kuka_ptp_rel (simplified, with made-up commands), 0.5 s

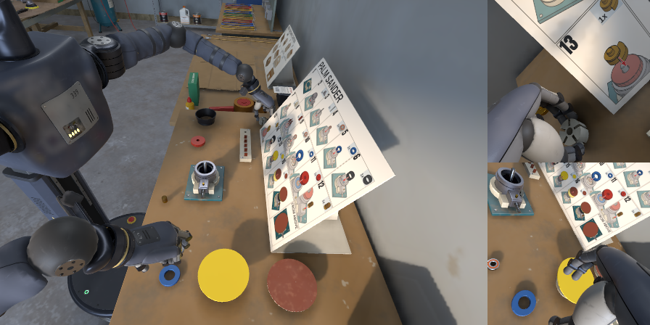R joints 70 76 -65 124 91 -60 -3, 443 -239 152, 0 0 -100, 64 77 0, 60, tips 15 9 124, 24 84 126, 6 84 125, -10 40 66, -22 39 59. L joints 85 77 -104 85 82 -34 14, 561 505 22, 0 0 -100, -100 0 0, 31, tips 15 -23 124, 24 -68 126, 6 -69 125, -10 -40 66, -21 -39 59. Torso joints 683. Base. Camera 624 -430 656, -10 70 -70, 98 20 6

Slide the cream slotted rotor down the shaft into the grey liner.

R: PTP_REL {A1 -0.02, A2 0.08, A3 0.01, A4 0.03, A5 0.04, A6 0.05, A7 -0.05}
L: PTP_REL {A1 3.85, A2 2.34, A3 3.46, A4 3.46, A5 0.58, A6 -7.16, A7 -1.17}
L: GRIP(14.8)
L: SET_thumb({thumb_x 0.4, thumb_y -4.7, thumb_z -0.9})
L: SET_index({index_x -0.2, index_y 2.7, index_z -0.6})
L: SET_middle({middle_x 0.0, middle_y 3.8, middle_z -0.9})
L: SET_ring({ring_x 0.1, ring_y 0.0, ring_z -4.2})
L: SET_little({little_x -0.2, little_y 0.1, little_z -3.4})
